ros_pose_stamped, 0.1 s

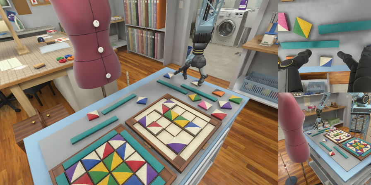R 373 -609 77, 0 0 -100, 76 -65 0, 85, tips 0 -55 176, 30 122 160, 0 53 178, -30 124 157. Base. Camera 499 240 563, 22 -78 -58, -97 -24 -5
pose: {position: {x: 0.3731, y: -0.6093, z: 0.0769}, orientation: {x: -0.909, y: -0.417, z: -0.001, w: 0.001}}
gripper: {position: 0.0845}
thumb: {thumb_x: 0.0000, thumb_y: -0.0549, thumb_z: 0.1758}
index: {index_x: 0.0303, index_y: 0.1217, index_z: 0.1597}
middle: {middle_x: 0.0000, middle_y: 0.0529, middle_z: 0.1783}
ring: {ring_x: -0.0303, ring_y: 0.1243, ring_z: 0.1572}
base: {forward: 0.0000, left: 0.0000, turn_left: 0.000}

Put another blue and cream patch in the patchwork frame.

pose: {position: {x: 0.3508, y: -0.6463, z: 0.0673}, orientation: {x: -0.912, y: -0.410, z: -0.001, w: 0.001}}
gripper: {position: 0.0854}
index: {index_x: 0.0303, index_y: 0.1255, index_z: 0.1559}
middle: {middle_x: 0.0000, middle_y: 0.0531, middle_z: 0.1783}
ring: {ring_x: -0.0303, ring_y: 0.1236, ring_z: 0.1575}
